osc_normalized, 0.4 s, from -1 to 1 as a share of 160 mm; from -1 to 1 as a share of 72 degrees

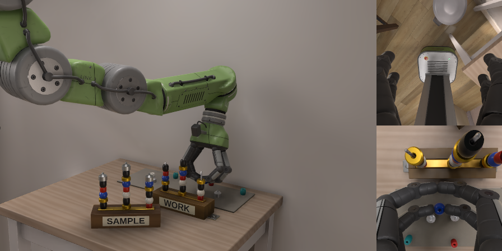R 297 -594 875, -26 22 -94, 65 76 0, 0, tips 18 -9 130, 18 4 131, -18 14 130, -18 -15 130. L 460 -10 987, 0 0 -100, 0 -100 0, 126, tips 18 74 147, 18 -74 147, -18 -74 147, -18 74 147. Base. Camera -658 -377 1253, 96 -18 -23, -18 -98 3

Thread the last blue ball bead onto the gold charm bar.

[-0.140, -0.006, 0.539, -0.008, -0.001, 0.331, 1.00, 0.000, 0.011, -0.002, 0.000, 0.000, 0.000, 0.000, 0.000, 0.000, 0.000, 0.000, 0.000, 0.000, 0.000, 0.000, 0.000, 0.000, 0.000, -1.00, 0.000, 0.000, 0.000, 0.000, 0.000, 0.000, 0.000, 0.000, 0.000, 0.000, 0.000, 0.000, 0.000, 0.000, 0.000]
